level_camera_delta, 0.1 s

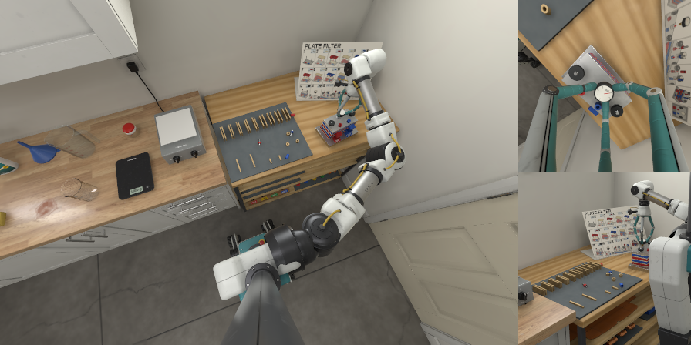R 422 834 653, 0 100 -1, 71 1 70, 33, tips 0 -24 199, 18 13 198, -19 14 199. Base. Camera 973, -1 93 36, 100 1 0

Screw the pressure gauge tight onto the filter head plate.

R500500499500500500504t500497500i502501500m498501500 B500500500
